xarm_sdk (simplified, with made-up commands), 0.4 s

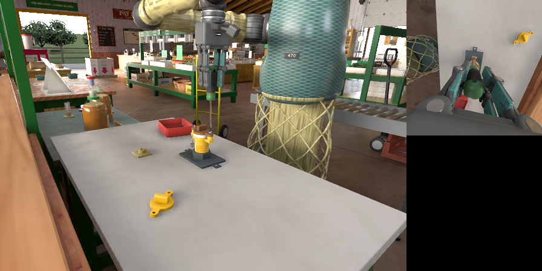R 731 -112 250, 0 0 -100, 83 -56 0, 28. Camera 1374 209 331, -84 -45 -32, -48 88 2
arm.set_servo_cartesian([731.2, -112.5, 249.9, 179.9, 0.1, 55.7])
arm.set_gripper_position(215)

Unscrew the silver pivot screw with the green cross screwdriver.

arm.set_servo_cartesian([731.6, -112.0, 246.6, 179.9, 0.0, 104.6])
arm.set_gripper_position(115)
